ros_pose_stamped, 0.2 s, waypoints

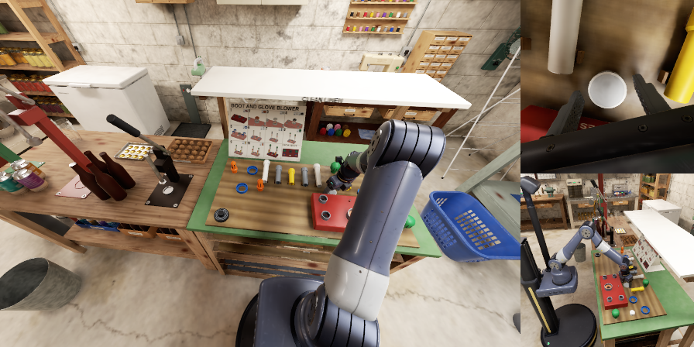R 569 -123 31, 15 9 -98, 49 -87 0, 68. Base. Camera 21 162 703, 68 8 -73, 11 -99 0
pose: {position: {x: 0.5691, y: -0.1234, z: 0.0307}, orientation: {x: -0.963, y: -0.255, z: -0.085, w: 0.024}}
gripper: {position: 0.0680}
base: {forward: 0.0000, left: 0.0000, turn_left: 0.000}

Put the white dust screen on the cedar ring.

pose: {position: {x: 0.5693, y: -0.1235, z: 0.0301}, orientation: {x: -0.963, y: -0.255, z: -0.085, w: 0.024}}
base: {forward: 0.0001, left: 0.0000, turn_left: 0.000}
